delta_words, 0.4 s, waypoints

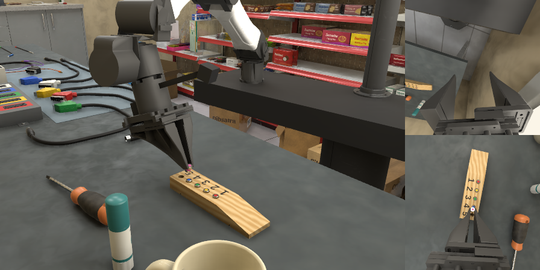R -26 264 529, 24 94 -25, -69 -2 -72, 8. L 429 121 472, -7 100 -5, 89 4 -46, 75. Camera 317, 0 38 92, 100 0 0

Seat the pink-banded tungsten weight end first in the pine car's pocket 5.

R left 1 down 1 away 2 tipaway 1 close 4 L right 0 tipaway 0
